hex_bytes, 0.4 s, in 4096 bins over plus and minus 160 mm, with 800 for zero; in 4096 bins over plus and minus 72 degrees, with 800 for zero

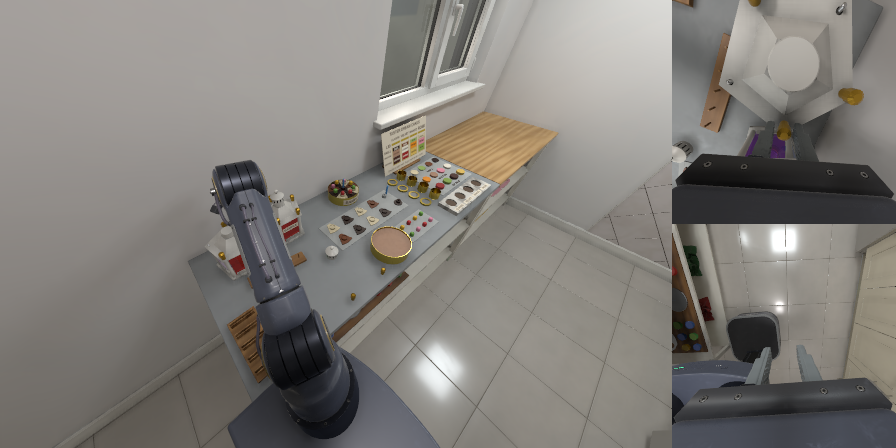R 453 482 -85, 0 100 0, 68 0 -73, 35. L -351 642 616, -1 100 -1, -81 0 59, 27. Base. Head 47 46. Camera 796, 0 72 69, 100 0 0

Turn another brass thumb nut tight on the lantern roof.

800800800800800800ADA7FA7FE8007FE7FE6C5E30800800800800800
